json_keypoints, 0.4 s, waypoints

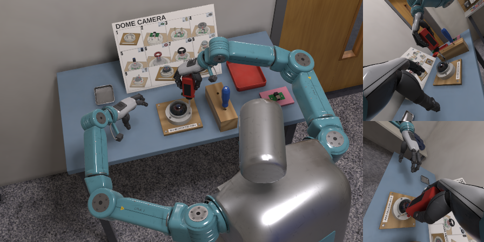R 592 -35 207, 0 0 -100, 74 67 0, 36, tips 15 22 124, 23 73 125, 7 73 125. L 623 178 151, 14 -35 -93, -35 86 -37, 90, tips 15 6 125, 24 -99 126, 6 -100 125. Base. Camera -343 524 1487, 51 -28 -81, -53 -85 -4
{"right": {"points": [592.4, -34.6, 326.9, 571.3, -53.6, 207.0, 613.0, -16.0, 206.9], "thumb": [14.9, 21.7, 124.1], "index": [23.3, 72.7, 125.3], "middle": [6.6, 72.9, 125.0]}, "left": {"points": [606.0, 219.8, 262.4, 603.5, 225.6, 130.5, 641.8, 130.7, 171.6], "thumb": [15.3, 5.7, 124.6], "index": [24.0, -99.4, 125.5], "middle": [6.0, -99.8, 125.3]}, "base": [0.0, 0.0, 0.000]}

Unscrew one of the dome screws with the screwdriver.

{"right": {"points": [592.7, -35.2, 314.6, 577.1, -49.3, 194.7, 607.9, -21.6, 194.6], "thumb": [17.3, 48.7, 116.8], "index": [21.8, 58.3, 122.1], "middle": [6.1, 59.5, 120.8]}, "left": {"points": [605.9, 219.6, 262.4, 603.4, 225.2, 130.6, 641.5, 130.8, 171.6], "thumb": [15.4, 5.2, 124.4], "index": [24.2, -99.1, 125.3], "middle": [6.0, -99.6, 125.8]}, "base": [-0.1, -0.1, 0.000]}
